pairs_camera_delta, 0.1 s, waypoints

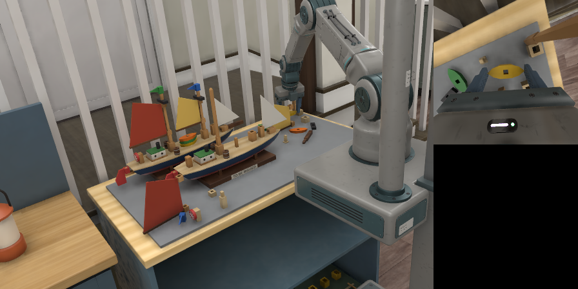R 304 -138 1754, 7 80 60, 95 -23 19, 74. Base. Camera 703, -13 -90 -42

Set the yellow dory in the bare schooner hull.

position x=-35 y=-28 z=-24 rotation rx=+0.0 ry=+0.4 rz=+0.1 grip=-10 | base forward=+0 left=+0 turn_left=+0.0
